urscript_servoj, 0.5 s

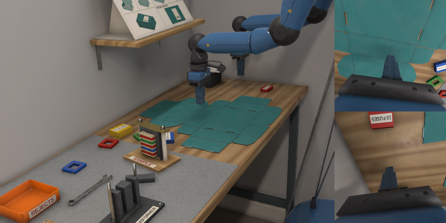R joints -1 15 71 0 -86 1, 522 -208 73, 0 0 -100, 0 100 0, 0. L joints -1 15 72 0 -86 1, 522 208 74, 0 0 -100, 0 100 0, 0. Torso joints 831. Base. Camera -156 1501 595, 51 -79 -36, -85 -52 -7
servoj([-0.0181, 0.2582, 1.2462, -0.0008, -1.5069, 0.0182]) # right
rq_move(255) # right
servoj([-0.0178, 0.2567, 1.2517, -0.0005, -1.5093, 0.0205]) # left
rq_move(255) # left
set_torso([0.831])
set_base([0.000, 0.000, 0.0000])

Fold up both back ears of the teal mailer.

servoj([-0.0285, 0.2578, 1.2503, -0.0055, -1.5105, 0.0289]) # right
rq_move(254) # right
servoj([-0.0067, 0.2580, 1.2470, 0.0044, -1.5055, 0.0090]) # left
set_base([-0.004, 0.047, -0.0003])
